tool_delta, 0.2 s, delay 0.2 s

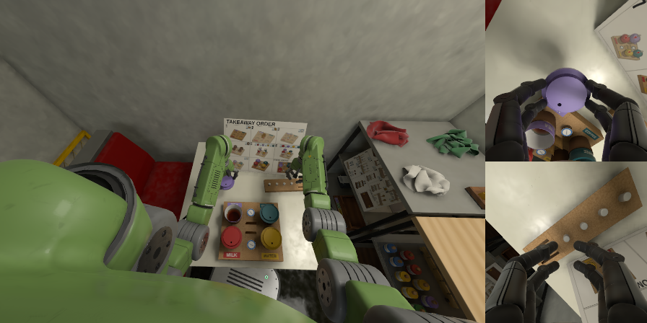R 276 744 422, 0 100 0, -84 0 55, 23, tips 18 -20 147, 18 19 147, -18 20 147, -18 -20 147. L -84 691 377, 0 100 1, 76 -1 65, 59, tips 19 36 147, 18 -38 147, -18 -39 147, -18 40 147. Base. Camera 814, 0 82 58, 100 0 0

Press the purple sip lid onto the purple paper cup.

R500500500500500500501t500500500i500500500m500500500r500500500 L397458488500499512485t500488498i500520496m500522496r500478496 B500500500
